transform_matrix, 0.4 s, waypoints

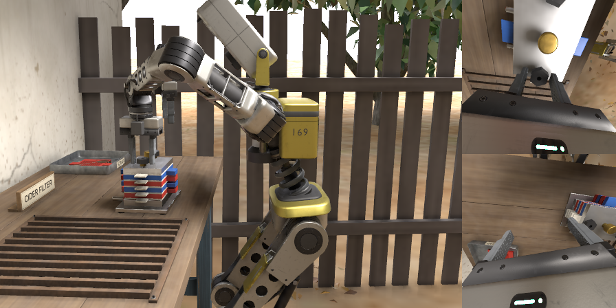R 337 -146 231, 0 0 -100, -24 97 0, 110. L 383 128 150, 0 0 -100, -99 17 0, 44. Base. Camera 164 1500 461, -2 -98 -21, -100 2 0
right matrix: -0.971 -0.238 0.003 0.337 -0.238 0.971 0.000 -0.146 -0.003 -0.001 -1.000 0.231; gripper: 0.110
left matrix: -0.168 -0.986 -0.002 0.383 -0.986 0.168 0.001 0.128 -0.001 0.002 -1.000 0.150; gripper: 0.044
base: 0.000 0.000 0.000

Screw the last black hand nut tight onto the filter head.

right matrix: -0.972 -0.233 0.002 0.338 -0.233 0.972 -0.002 -0.145 -0.002 -0.003 -1.000 0.231
left matrix: -0.172 -0.985 -0.001 0.383 -0.985 0.172 0.001 0.128 -0.001 0.002 -1.000 0.150; gripper: 0.000
